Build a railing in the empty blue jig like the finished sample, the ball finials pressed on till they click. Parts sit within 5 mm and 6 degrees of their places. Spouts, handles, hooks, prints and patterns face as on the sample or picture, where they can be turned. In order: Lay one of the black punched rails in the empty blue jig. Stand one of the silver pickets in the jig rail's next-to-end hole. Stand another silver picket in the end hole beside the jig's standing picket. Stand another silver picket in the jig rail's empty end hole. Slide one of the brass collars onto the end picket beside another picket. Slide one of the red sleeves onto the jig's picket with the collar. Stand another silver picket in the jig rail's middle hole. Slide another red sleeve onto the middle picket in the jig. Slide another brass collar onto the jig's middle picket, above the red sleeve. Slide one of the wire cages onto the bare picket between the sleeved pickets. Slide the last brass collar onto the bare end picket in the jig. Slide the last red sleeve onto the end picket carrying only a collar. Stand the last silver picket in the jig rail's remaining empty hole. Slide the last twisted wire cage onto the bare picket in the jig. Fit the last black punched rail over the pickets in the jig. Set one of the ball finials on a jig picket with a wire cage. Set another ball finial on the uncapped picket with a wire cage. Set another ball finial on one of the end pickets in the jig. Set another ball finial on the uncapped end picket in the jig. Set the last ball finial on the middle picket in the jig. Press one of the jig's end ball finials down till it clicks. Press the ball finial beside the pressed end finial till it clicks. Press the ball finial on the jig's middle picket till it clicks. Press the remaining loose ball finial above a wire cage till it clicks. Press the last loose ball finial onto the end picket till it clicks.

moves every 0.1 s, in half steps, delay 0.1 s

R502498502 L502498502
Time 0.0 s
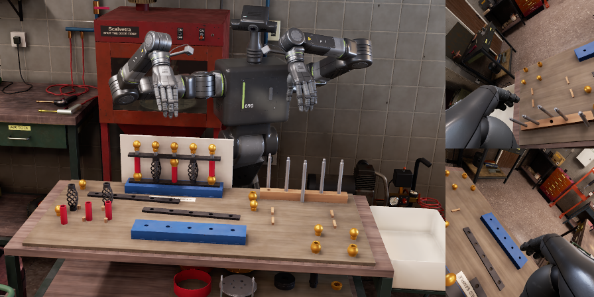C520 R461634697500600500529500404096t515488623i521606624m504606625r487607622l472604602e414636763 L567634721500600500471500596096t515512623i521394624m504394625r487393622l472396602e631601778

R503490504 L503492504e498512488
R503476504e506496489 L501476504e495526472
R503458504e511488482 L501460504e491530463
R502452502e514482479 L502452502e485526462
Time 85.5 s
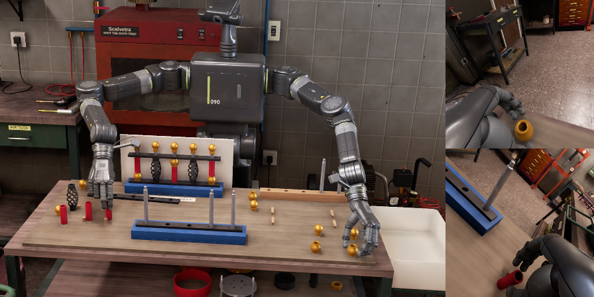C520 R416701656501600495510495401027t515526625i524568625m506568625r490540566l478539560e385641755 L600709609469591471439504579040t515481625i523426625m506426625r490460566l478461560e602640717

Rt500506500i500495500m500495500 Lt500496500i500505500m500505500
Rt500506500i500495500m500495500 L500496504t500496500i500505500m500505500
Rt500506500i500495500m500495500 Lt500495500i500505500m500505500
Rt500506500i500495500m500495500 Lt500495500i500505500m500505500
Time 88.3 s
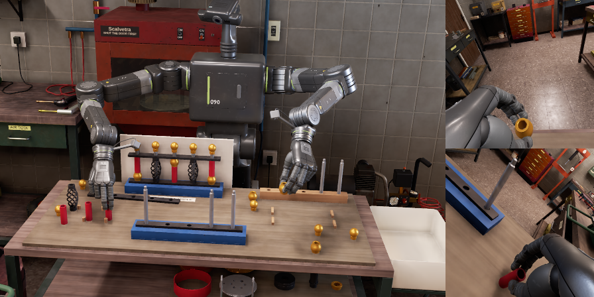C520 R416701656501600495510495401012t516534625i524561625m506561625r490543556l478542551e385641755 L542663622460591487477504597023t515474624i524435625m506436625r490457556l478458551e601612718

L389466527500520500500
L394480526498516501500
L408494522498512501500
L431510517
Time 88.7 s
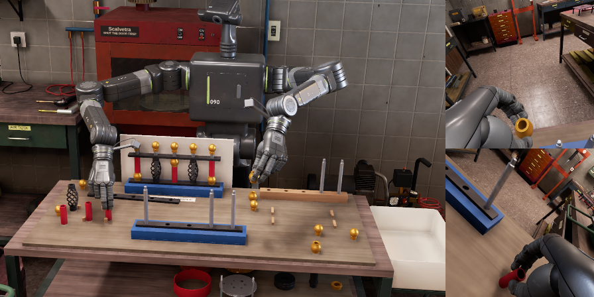C520 R416701656501600495510495401012t516534625i524561625m506561625r490543556l478542551e385641755 L524660626459591490486505599023t515474624i524435625m506436625r490457556l478458551e592609715

L455520511
L479520508
L494512506
hold
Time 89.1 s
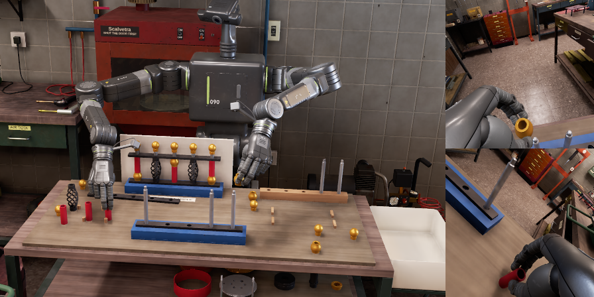C520 R416701656501600495510495401012t516534625i524561625m506561625r490543556l478542551e385641755 L517664627459591490487505599023t515474624i524435625m506436625r490457556l478458551e589610714

hold
hold
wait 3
L506496501
hold
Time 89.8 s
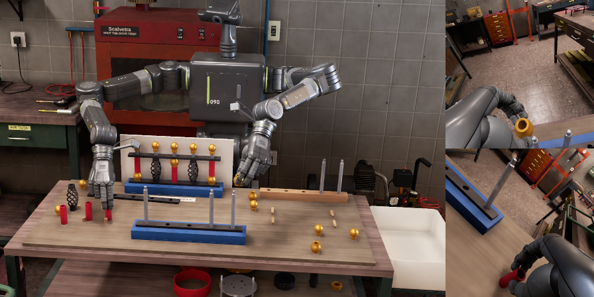C520 R416701656501600495510495401012t516534625i524561625m506561625r490543556l478542551e385641755 L517664627459591490487505599023t515474624i524435625m506436625r490457556l478458551e589610714

hold
hold
L494504506
L486510508
L481514512e482498494
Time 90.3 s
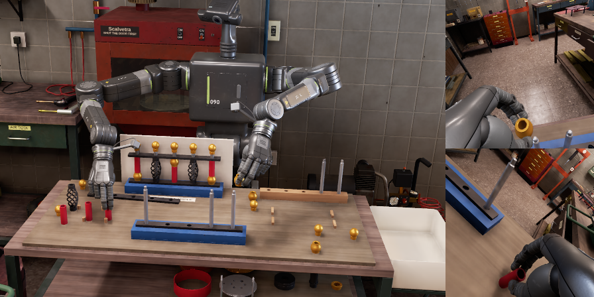C520 R416701656501600495510495401012t516534625i524561625m506561625r490543556l478542551e385641755 L517664627459590490487505599023t515474624i524435625m506436625r490457556l478458551e588611714

L485512510
L493510507
L500512504
L502516503
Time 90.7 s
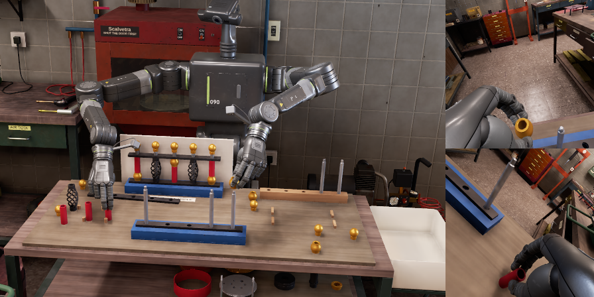C520 R416701656501600495510495401012t516534625i524561625m506561625r490543556l478542551e385641755 L514668628459591490487505599023t515474624i524435625m506436625r490457556l478458551e586610713

L504518502
L501520502
L501524502
L501530502
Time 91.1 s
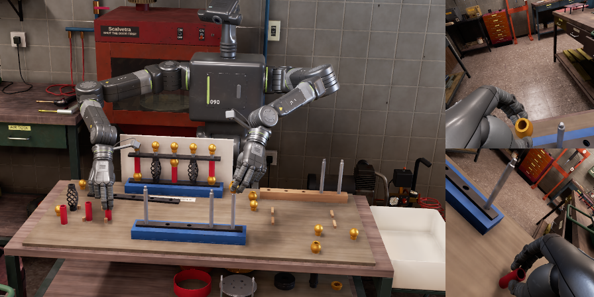C520 R416701656501600495510495401012t516534625i524561625m506561625r490543556l478542551e385641755 L514672628459590490487505599023t515474624i524435625m506436625r490457556l478458551e586613712

L504538502
L504546500
L504556500e490528492
L503562501e489528493
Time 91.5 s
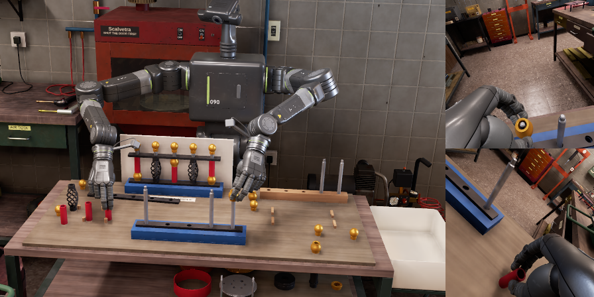C520 R416701656501600495510495401012t516534625i524561625m506561625r490543556l478542551e385641755 L514679628459591490487505599023t515474624i524435625m506436625r490457556l478458551e585617711

L502566503
L502568503
L502564503
L504552502
